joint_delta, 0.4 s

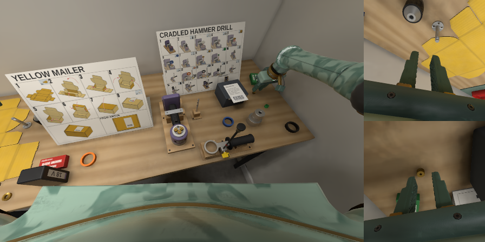R joints 80 41 -97 50 112 -68 15, 610 -404 49, 21 4 -98, -21 98 0, 25. L joints 76 92 -80 86 96 -73 61, 410 673 183, 31 27 -91, -67 74 -1, 20. Torso joints 395. Base. Camera 115 -1 556, 51 -1 -86, -1 -100 0

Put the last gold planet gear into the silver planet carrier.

L440402469266542643312500 B500500500
